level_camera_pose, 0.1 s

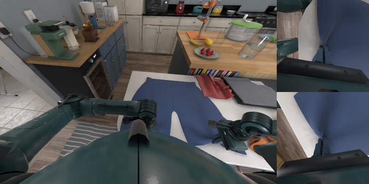R 377 500 119, 0 100 0, 14 0 99, 4. L 34 497 168, 0 100 -1, 15 1 99, 4. Base. Head 0 49. Camera 1315, 0 75 66, 100 0 0
R594625280500600500514500599004 L508624292500600499515501599004 B500500500 E500500

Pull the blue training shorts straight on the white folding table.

R595625278500600499514500599000 L509625290500600499515501599000
